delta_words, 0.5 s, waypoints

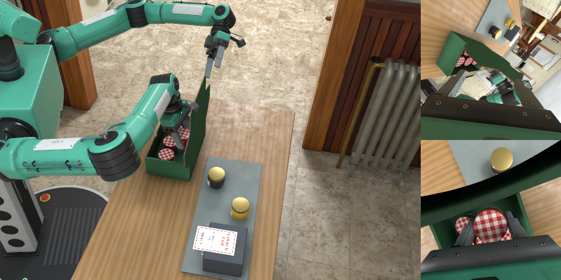R -55 1049 1037, 29 95 -12, -39 0 -92, 57. L 33 935 1264, -19 47 -86, 30 -81 -51, 98. Base. Camera 1172, 2 71 70, 100 -3 0

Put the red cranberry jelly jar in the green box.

R right 1 down 74 near 1 close 17 L right 0 B500500500
